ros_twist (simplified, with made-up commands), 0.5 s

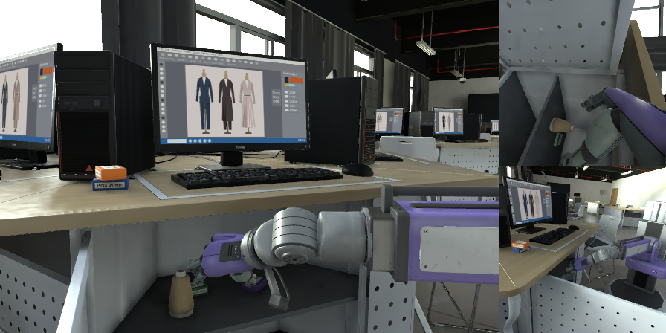R 617 -308 207, -7 -76 -65, 98 -17 9, 86, tips 15 -3 122, 23 97 121, 6 98 123, -9 32 78, -18 33 70. Camera 665 366 498, -15 -98 -11, -99 15 1

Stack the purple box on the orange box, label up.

twist: {linear: {x: -0.070, y: -0.201, z: -0.111}, angular: {x: -0.04, y: -0.03, z: -0.25}}
gripper: {position: 0.086}
thumb: {thumb_x: 0.000, thumb_y: 0.000, thumb_z: 0.000}
index: {index_x: 0.000, index_y: 0.000, index_z: 0.000}
middle: {middle_x: 0.000, middle_y: 0.000, middle_z: 0.000}
ring: {ring_x: 0.000, ring_y: 0.000, ring_z: 0.000}
little: {little_x: 0.000, little_y: 0.000, little_z: 0.000}
